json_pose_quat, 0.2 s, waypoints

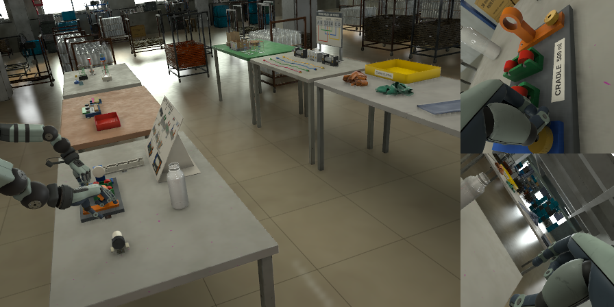R 518 -164 230, 47 5 -88, 85 27 46, 28, tips 12 11 104, 13 67 105, 6 36 62, -8 34 55. L 419 456 36, 0 -2 -100, -64 77 -2, 0, tips 23 -48 95, 15 -39 102, 6 -38 53, -8 -36 47. Base. Camera 569 -1231 794, 27 88 -40, 94 -34 -10
{"right": {"position": [0.518, -0.164, 0.230], "rotation": [0.176, 0.583, 0.776, 0.165], "gripper": 0.028, "thumb": [0.012, 0.011, 0.104], "index": [0.013, 0.067, 0.105], "middle": [0.006, 0.036, 0.062], "ring": [-0.008, 0.034, 0.055]}, "left": {"position": [0.419, 0.456, 0.036], "rotation": [0.005, 0.341, -0.940, 0.010], "gripper": 0.000, "thumb": [0.023, -0.048, 0.095], "index": [0.015, -0.039, 0.102], "middle": [0.006, -0.038, 0.053], "ring": [-0.008, -0.036, 0.047]}, "base": [0.000, 0.000, 0.000]}

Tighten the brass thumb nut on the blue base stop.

{"right": {"position": [0.517, -0.164, 0.230], "rotation": [0.177, 0.583, 0.776, 0.165], "thumb": [0.012, 0.010, 0.105]}, "left": {"position": [0.419, 0.461, 0.035], "rotation": [0.005, 0.345, -0.939, 0.005], "thumb": [0.018, -0.061, 0.087], "index": [0.022, -0.013, 0.082], "ring": [-0.008, -0.035, 0.048]}}
